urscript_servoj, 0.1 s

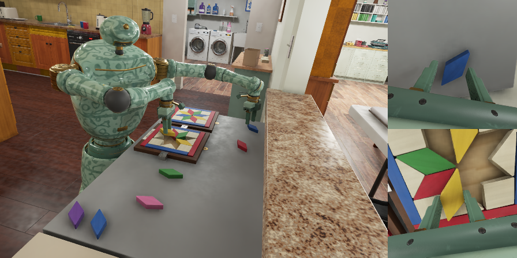R joints 106 -10 -93 100 -134 108 44, 387 125 53, 9 2 -100, 53 -85 3, 40. L joints 100 72 -82 67 118 -101 30, 555 592 51, 5 3 -100, -7 100 3, 52. Torso joints 137. Base. Camera 1255 -566 592, -64 64 -43, 68 73 8
servoj([1.8517, -0.1752, -1.6267, 1.7508, -2.3334, 1.8880, 0.7682]) # right
rq_move(163) # right
servoj([1.7381, 1.2650, -1.4363, 1.1766, 2.0554, -1.7639, 0.5229]) # left
rq_move(134) # left
set_torso([0.137])
set_base([0.000, 0.000, 0.0000])

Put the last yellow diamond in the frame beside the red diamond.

servoj([1.8472, -0.1750, -1.6304, 1.7639, -2.3389, 1.8879, 0.7816]) # right
rq_move(186) # right
